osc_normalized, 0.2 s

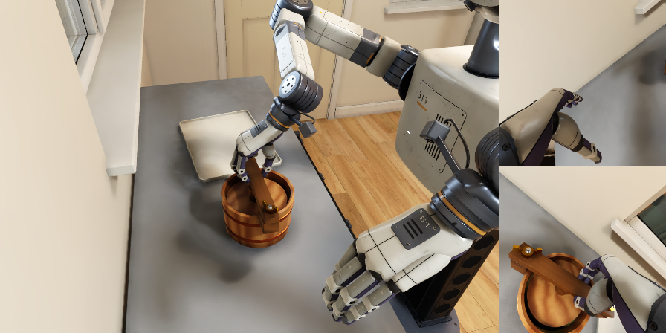R 524 -50 144, -1 0 -100, 100 2 -1, 27, tips 12 24 124, 23 66 125, 5 66 124, -10 43 56, -22 42 51. L 460 359 284, 0 0 -100, -100 0 0, 96, tips 15 12 123, 21 -106 124, 4 -106 125, -13 -107 122, -28 -104 102. Camera 670 584 694, -16 -76 -63, -98 21 0

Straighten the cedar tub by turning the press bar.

[0.000, -0.001, 0.000, 0.000, 0.000, 0.000, 0.40, -0.022, -0.115, 0.028, 0.003, 0.051, 0.010, 0.000, 0.042, 0.011, 0.000, 0.000, 0.000, 0.000, 0.000, 0.000, 0.000, -0.001, 0.000, 0.000, 0.000, 0.000, -1.00, 0.000, 0.000, 0.000, 0.000, 0.000, 0.000, 0.000, 0.000, 0.000, 0.000, 0.000, 0.000, 0.000, 0.000, 0.000]
